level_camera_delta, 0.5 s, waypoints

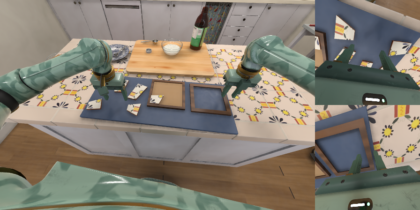R 325 409 351, 0 100 0, 99 0 -12, 36. L -184 406 332, 0 100 1, -100 0 4, 75. Base. Head 11 54. Camera 1367, 0 81 58, 100 0 0

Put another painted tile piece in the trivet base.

R500500500 L389510495499482500500 B500500500 E499500
